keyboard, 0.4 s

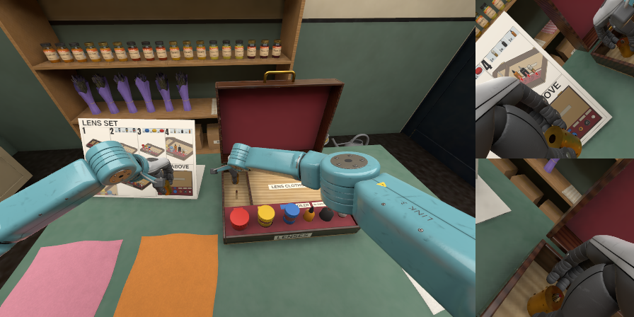R -15 550 504, 0 100 1, -9 -1 100, 40, tips 15 19 125, 21 74 126, 4 74 125. L -224 443 366, 0 100 1, -10 1 -100, 22, tips 15 -27 124, 21 -63 125, 4 -65 125. Base. Head -5 42. Camera 595, 0 67 74, 100 0 0

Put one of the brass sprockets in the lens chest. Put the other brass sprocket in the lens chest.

R> r41 s1 L> d31 f2 w6 x15
